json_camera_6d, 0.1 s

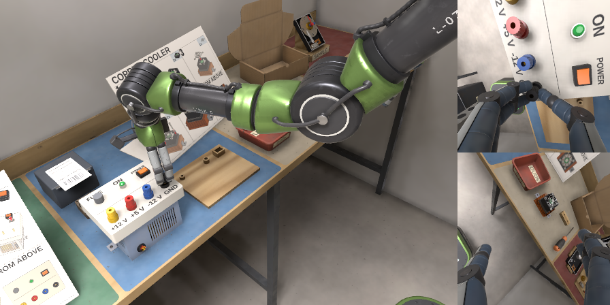R 396 -200 980, -39 41 83, -25 -91 33, 126, tips 0 -75 146, 12 74 147, -12 74 147. L -153 53 842, 16 88 44, -40 -35 85, 8, tips 0 14 145, 12 -11 146, -12 -12 146. Base. Camera 703, -7 -78 -63
{"right": {"position": [0.396, -0.200, 0.980], "rotation": [-0.888, 0.073, -0.454, -0.246, -0.910, 0.334], "gripper": 0.126, "thumb": [0.000, -0.075, 0.146], "index": [0.012, 0.074, 0.147], "middle": [-0.012, 0.074, 0.147]}, "left": {"position": [-0.153, 0.053, 0.842], "rotation": [-0.900, 0.317, -0.299, -0.404, -0.350, 0.845], "gripper": 0.008, "thumb": [0.000, 0.014, 0.145], "index": [0.012, -0.011, 0.146], "middle": [-0.012, -0.012, 0.146]}, "base": [0.000, 0.000, 0.000]}

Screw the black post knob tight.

{"right": {"position": [0.396, -0.200, 0.980], "rotation": [-0.888, 0.073, -0.454, -0.246, -0.910, 0.334], "gripper": 0.126, "thumb": [0.000, -0.075, 0.146], "index": [0.012, 0.074, 0.147], "middle": [-0.012, 0.074, 0.147]}, "left": {"position": [-0.151, 0.053, 0.842], "rotation": [-0.981, -0.059, 0.185, 0.192, -0.437, 0.879], "gripper": 0.000, "thumb": [0.000, 0.004, 0.141], "index": [0.012, -0.005, 0.143], "middle": [-0.012, -0.007, 0.145]}, "base": [0.000, 0.000, 0.000]}
